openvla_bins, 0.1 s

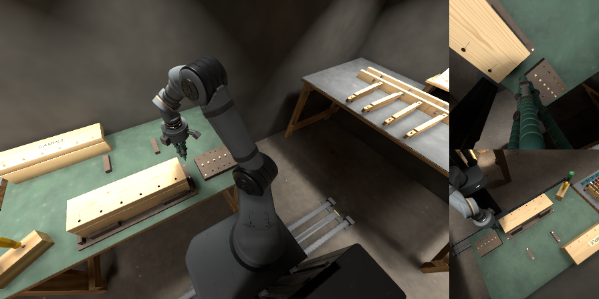R -193 25 827, 0 62 79, -48 -69 54, 7. Base. Camera 867, 0 -62 -78

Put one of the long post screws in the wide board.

121 138 115 128 128 128 0 128 128 128
